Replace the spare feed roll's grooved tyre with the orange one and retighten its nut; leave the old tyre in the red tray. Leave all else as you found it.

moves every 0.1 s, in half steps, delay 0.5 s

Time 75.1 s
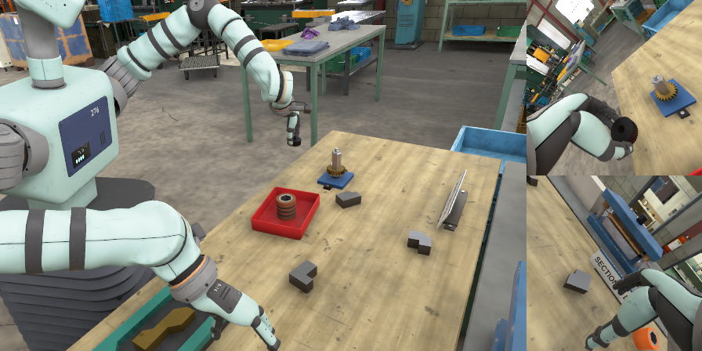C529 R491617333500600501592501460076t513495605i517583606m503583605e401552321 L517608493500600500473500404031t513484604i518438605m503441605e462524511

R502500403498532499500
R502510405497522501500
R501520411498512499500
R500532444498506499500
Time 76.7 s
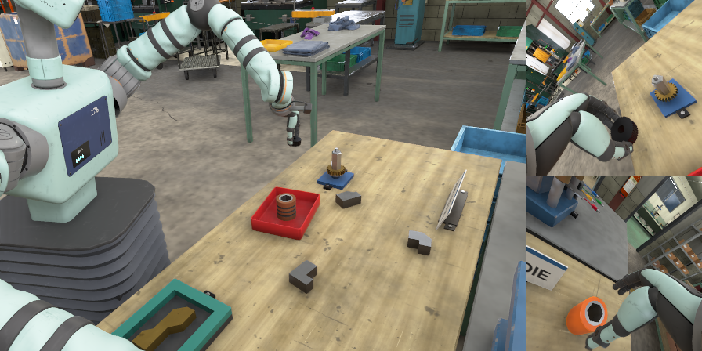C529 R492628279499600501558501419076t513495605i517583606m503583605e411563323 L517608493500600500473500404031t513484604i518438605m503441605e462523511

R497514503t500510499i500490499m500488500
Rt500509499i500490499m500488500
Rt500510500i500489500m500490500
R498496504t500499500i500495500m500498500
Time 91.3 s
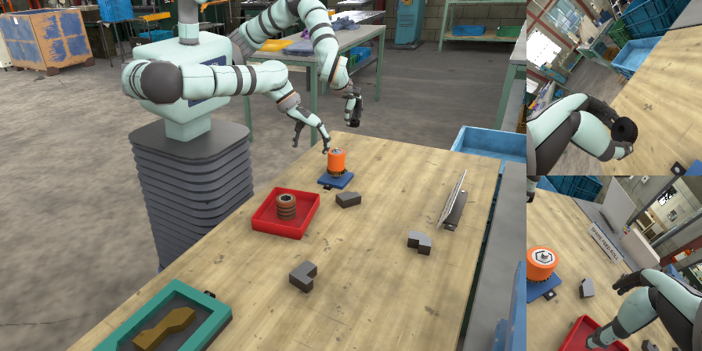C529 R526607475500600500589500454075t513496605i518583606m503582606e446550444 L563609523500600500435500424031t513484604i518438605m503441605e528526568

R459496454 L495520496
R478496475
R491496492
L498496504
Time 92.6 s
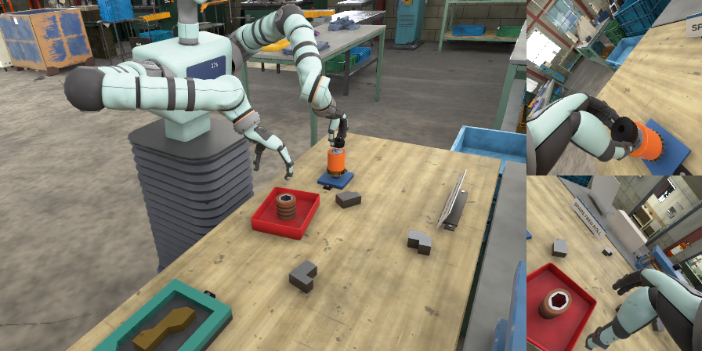C529 R502607446499600500589501454075t513496605i518583606m503582606e411549436 L550616505500600500435500424031t513484604i518438605m503441605e519537551

L496506505
L493516506
L493516506
L496512505
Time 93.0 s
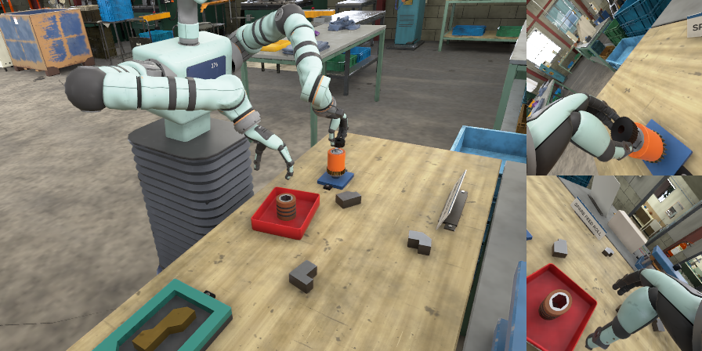C529 R503607446499600500589501454075t513496605i518583606m503582606e411549436 L550616505500600500435500424031t513484604i518438605m503441605e519537551

hold
hold
hold
L500498504500530500500
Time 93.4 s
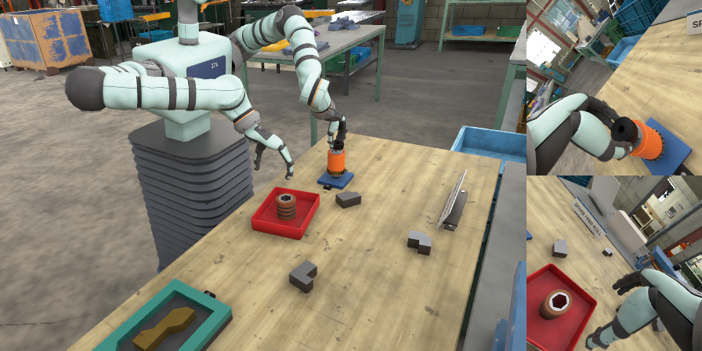C529 R503607446499600500589501454075t513496605i518583606m503582606e411549436 L549619506500600500435500424031t513484604i518438605m503441605e519537551

L502498505500562500500
L502496505499572502500
L503496503499574502500t499487498i499510498m501500500
L504498502498578499500
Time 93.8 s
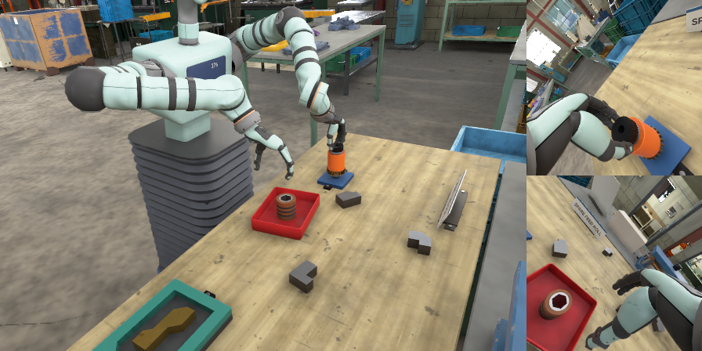C529 R503607446499600500589501454075t513496605i518583606m503582606e411549436 L549620506500600500435500424031t513484605i518439605m503442605e519538551

L504498502498584499500
L502496501499588502500
L502496501499590502500
L502498501499596502500e554518578
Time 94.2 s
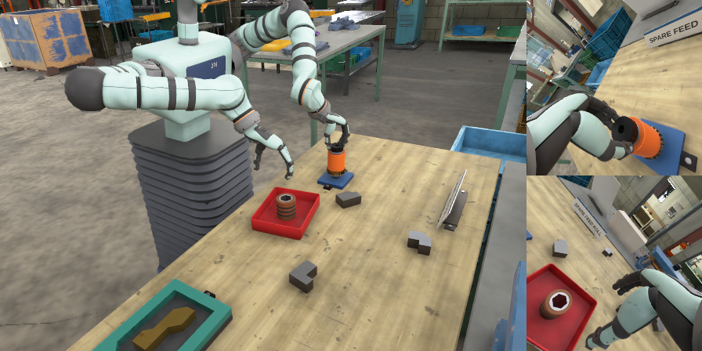C529 R503607447499600500589501454075t513496605i518583606m503582606e411549436 L550620506500600501409500459031t514484605i518439605m503442605e523534556

L500498500500600500500t502488498m500502500
L500496500500600500500
L499498502499598502500e526520550
L497498503499588502500
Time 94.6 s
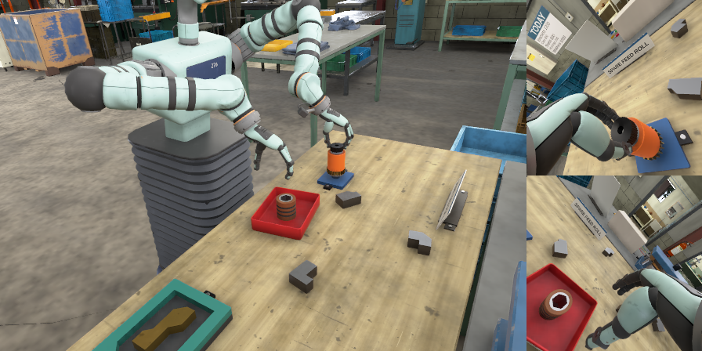C529 R503607447499600500589501454075t513496605i518583606m503582606e411549436 L550620505500600501403500523031t511484605i518439605m504441605e532531569

L496498500499576502500e521538527
L496498498499570502500e538588543
L497498501499578502500t504489498e541632542
L498498504499596502500
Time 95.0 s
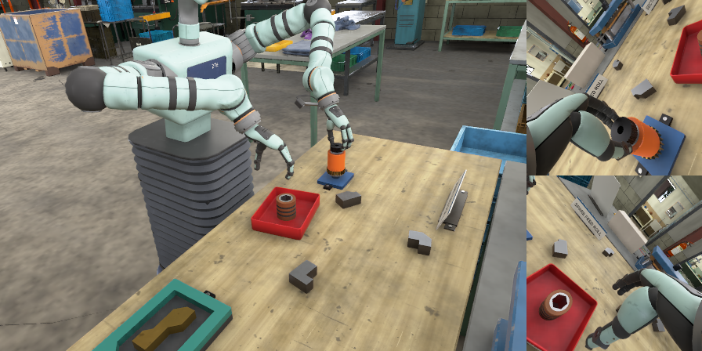C529 R503607447499600500589501454075t513496605i518583606m503582606e411550436 L551620505500600501446499584031t512483605i518438605m504441605e542535585

L497498503499606502500
L492496503497608501500
L492496503498608499500e475566415
L494496504501608498500t502490498e458562390
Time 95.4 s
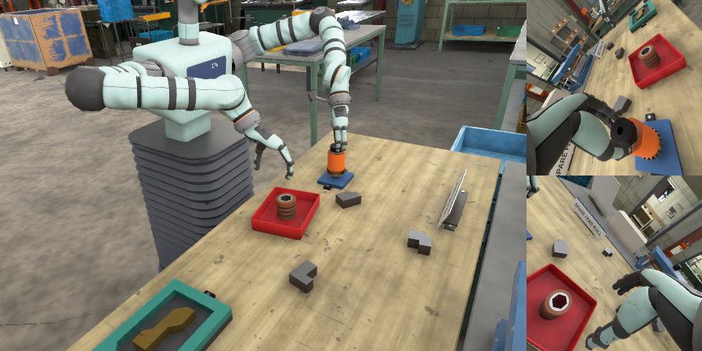C529 R503607447499600500589501454075t513496605i518583606m503582606e411549436 L551620504501600501502499600031t511484605i517439605m504441606e548544593

L495496507501602498500t501495499i500505499m500501499e443542380
L497496507501594498500t501500500i500499500m500499500e430512379
L496498509502562496500t501501500i500499500e446496412
L496498509503526497500t501502500i500499500m500499500e472494458
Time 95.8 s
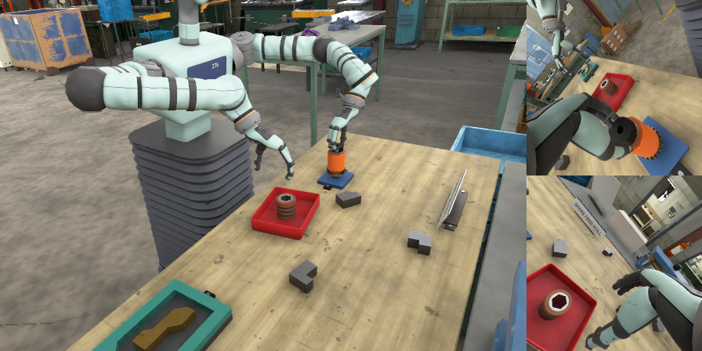C529 R503607446499600500589501454075t513496605i518583606m503582606e411549436 L551620504500600500573500568031t512483605i517438606m504440606e550567590

L499496508t501502500i500498500m500498500e486494483
Lt501503500i500496500m500495500
Lt501506500i500494500m500491500
Lt500505500i500496500m500491499
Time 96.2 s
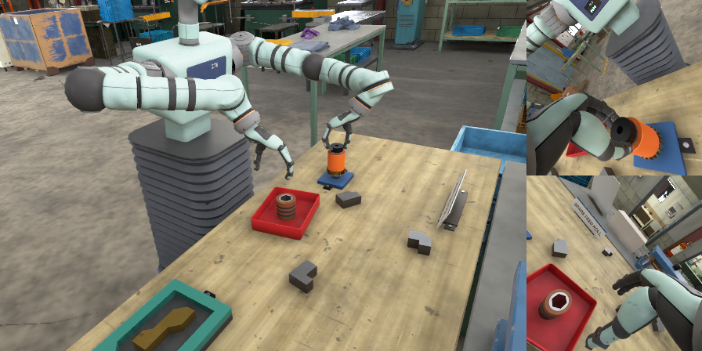C529 R503607446499600500589501454075t513496605i518583606m503582606e411549436 L550620504499600499600501508033t512483605i517437606m503439606e539576567

Lt500503500m500496500
L497498503500478500500
L498498504500436500500m500502500e539538571
L499496506500404500500
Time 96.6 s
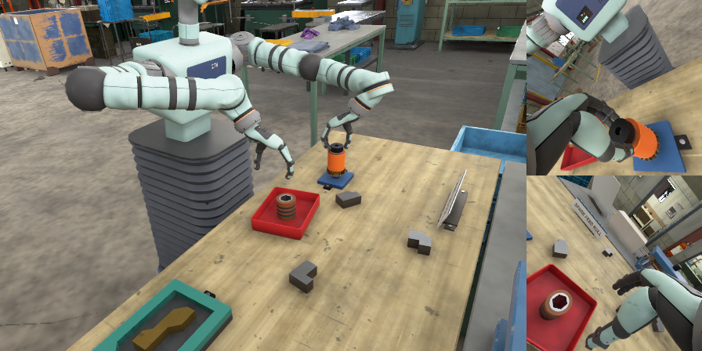C529 R503607447499600500589501454075t513496605i518583606m503582606e411549436 L550621505500600500600500496040t512487605i517434606m503436606e536575563

L501496507498392499500t500499500
L500496504498392499500i500501500
L497496501497392501500
L497496501497392501500
